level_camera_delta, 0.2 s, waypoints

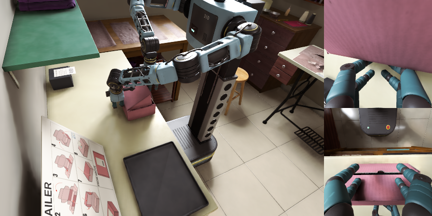R -24 606 791, 0 100 0, 42 0 -91, 80, tips 19 -48 131, 19 48 131, -19 48 131, -19 -48 131. L -194 673 702, -15 93 34, 37 37 -85, 14, tips 18 15 131, 19 -15 131, -19 -15 131, -19 15 131. Base. Camera 1517, 5 71 71, 100 -7 0

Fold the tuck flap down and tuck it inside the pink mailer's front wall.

R494506498500501500501t500500500i500500501m500500500r500500500 L500500500500500500501i500499500m500500500 B500500500
